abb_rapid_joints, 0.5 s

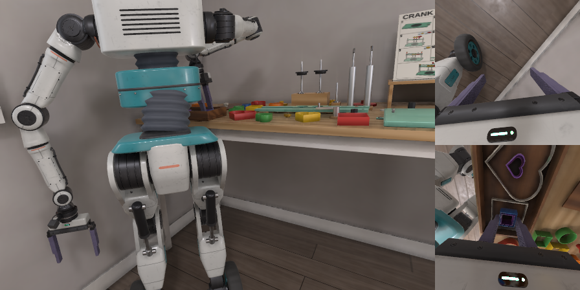R joints 101 42 -115 137 -88 81 48, 244 -191 859, -16 -16 -97, 70 -72 0, 45. L joints -6 40 -77 49 12 -9 69, 41 401 361, 0 0 -100, 0 100 0, 128. Torso joints 344. Base. Camera -868 -26 988, 95 -17 -26, -20 -98 -7
T_ROB_R: MoveAbsJ [100.5,42.1,-114.7,137.4,-87.5,81.1,48.3], vmax, fine, tool0;
T_ROB_R: g_MoveTo 45.2;
T_ROB_L: MoveAbsJ [-6.3,39.8,-77.4,48.9,11.7,-8.9,68.9], vmax, fine, tool0;
T_ROB_L: g_MoveTo 128.0;
Set_torso [344.1];
Set_base [0.0,0.0,0.0];

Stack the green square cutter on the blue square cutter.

T_ROB_R: g_MoveTo 60.2;
Set_base [-0.1,0.1,0.0];
